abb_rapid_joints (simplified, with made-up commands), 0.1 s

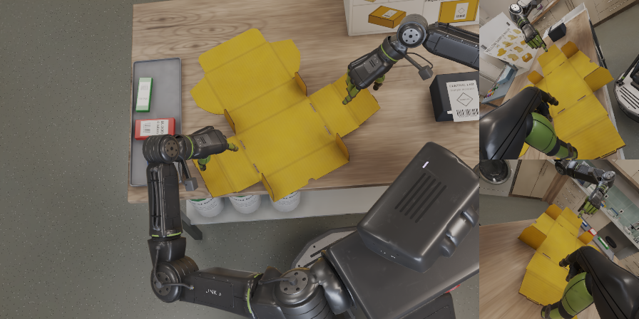R joints 64 59 -67 100 112 -67 -57, 439 -199 947, 0 9 -100, 4 100 9, 55, tips 15 -1 124, 15 93 127, 6 43 74, -10 40 66, -22 39 60. L joints 48 46 -35 92 95 -90 -56, 466 217 957, 0 -4 -100, -2 100 -4, 57, tips 15 2 125, 15 -97 126, 6 -43 74, -10 -40 66, -21 -39 59. Torso joints 436. Base. Camera 9 262 2179, 33 -7 -94, -47 -88 -10
T_ROB_R: MoveAbsJ [64.1,59.3,-66.7,99.6,111.7,-67.3,-56.8], v10, fine, tool0;
T_ROB_R: g_MoveTo 54.6;
T_ROB_R: Set_thumb [15.4,-1.4,124.3];
T_ROB_R: Set_index [15.2,93.1,127.2];
T_ROB_R: Set_middle [6.1,43.3,74.1];
T_ROB_R: Set_ring [-9.6,40.3,66.3];
T_ROB_R: Set_little [-21.6,39.1,59.6];
T_ROB_L: MoveAbsJ [48.3,46.0,-35.0,92.0,95.1,-89.7,-55.5], v10, fine, tool0;
T_ROB_L: g_MoveTo 57.3;
T_ROB_L: Set_thumb [15.4,2.1,125.3];
T_ROB_L: Set_index [15.1,-97.0,126.2];
T_ROB_L: Set_middle [6.1,-43.4,73.7];
T_ROB_L: Set_ring [-9.9,-40.2,65.7];
T_ROB_L: Set_little [-20.8,-38.9,59.2];
Set_torso [436.3];
Set_base [0.0,0.0,0.0];

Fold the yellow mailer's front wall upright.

T_ROB_R: MoveAbsJ [63.7,59.7,-66.9,104.1,110.5,-65.3,-53.2], v200, fine, tool0;
T_ROB_R: g_MoveTo 49.3;
T_ROB_R: Set_thumb [15.4,4.6,124.3];
T_ROB_R: Set_index [15.1,96.9,125.1];
T_ROB_R: Set_middle [6.1,43.3,74.2];
T_ROB_R: Set_ring [-9.7,40.4,66.4];
T_ROB_R: Set_little [-21.4,39.1,59.7];
T_ROB_L: MoveAbsJ [51.4,42.5,-37.8,93.3,92.6,-89.7,-50.9], v200, fine, tool0;
T_ROB_L: g_MoveTo 54.1;
T_ROB_L: Set_thumb [15.4,-0.7,124.8];
T_ROB_L: Set_index [15.2,-93.9,125.8];
T_ROB_L: Set_ring [-9.9,-40.2,64.7];
T_ROB_L: Set_little [-20.8,-39.4,59.5];
Set_base [0.1,0.0,0.0];
